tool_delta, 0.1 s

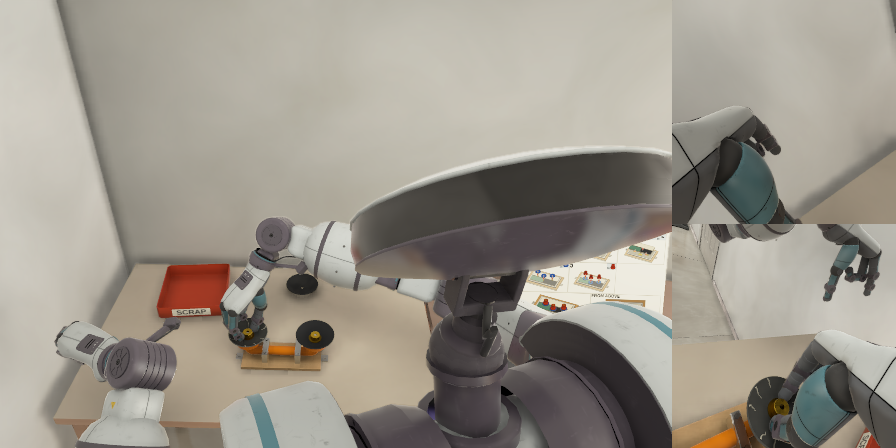R -181 885 821, 1 100 -1, -76 0 -65, 9, tips 21 36 153, 24 77 155, 9 54 86. L -461 788 646, -35 86 36, 87 44 -22, 72, tips 21 5 153, 22 -121 154, 8 -54 93. Base. Camera 980, 2 57 82, 100 -4 0

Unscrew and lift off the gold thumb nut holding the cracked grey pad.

R500500497500500500491t501504499i501496499m500500500 L500500500500500500500t500500500i500500500m500500500 B500500500
